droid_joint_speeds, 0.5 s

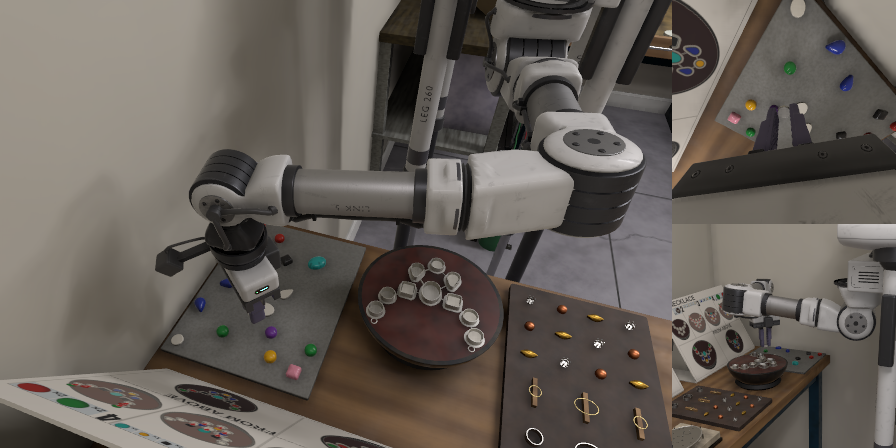R joints -14 97 95 95 84 85 -41, 692 -297 62, 0 0 -100, -63 -78 0, 17. Torso joints 653. Camera 994 -75 590, -67 -22 -71, -32 95 1

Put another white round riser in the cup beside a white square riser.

[-0.56, 0.19, -0.21, 0.56, -0.20, 0.07, -0.87, 0.87, 0.003]
